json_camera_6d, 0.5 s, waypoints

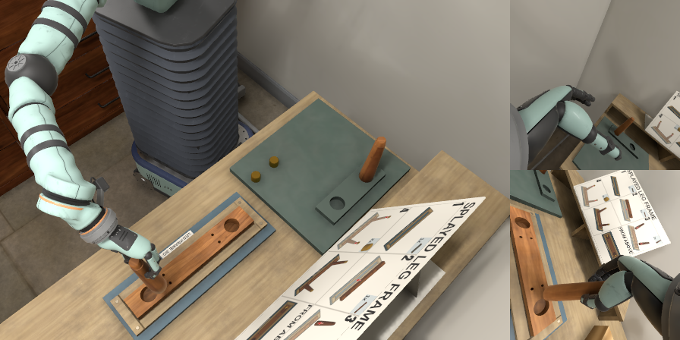R -208 179 851, -2 69 72, 94 25 -22, 21, tips 13 21 104, 18 55 105, 3 55 105. L 163 -426 1045, 1 99 -16, -98 -3 -22, 81, tips 13 10 103, 18 -89 104, 3 -89 105. Camera 1012, 2 -53 -85
{"right": {"position": [-0.208, 0.179, 0.851], "rotation": [0.333, -0.677, 0.656, 0.943, 0.251, -0.220], "gripper": 0.021, "thumb": [0.013, 0.021, 0.104], "index": [0.018, 0.055, 0.105], "middle": [0.003, 0.055, 0.105]}, "left": {"position": [0.163, -0.426, 1.045], "rotation": [0.217, -0.153, -0.964, -0.976, -0.028, -0.215], "gripper": 0.081, "thumb": [0.013, 0.010, 0.103], "index": [0.018, -0.089, 0.104], "middle": [0.003, -0.089, 0.105]}}

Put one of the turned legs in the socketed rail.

{"right": {"position": [-0.238, 0.201, 0.857], "rotation": [0.366, -0.673, 0.643, 0.931, 0.282, -0.234], "gripper": 0.006, "thumb": [0.014, 0.036, 0.100], "index": [0.017, 0.046, 0.103], "middle": [0.004, 0.050, 0.103]}, "left": {"position": [0.164, -0.426, 1.045], "rotation": [0.217, -0.155, -0.964, -0.976, -0.028, -0.215], "gripper": 0.081, "thumb": [0.013, 0.010, 0.103], "index": [0.018, -0.089, 0.104], "middle": [0.003, -0.089, 0.105]}}
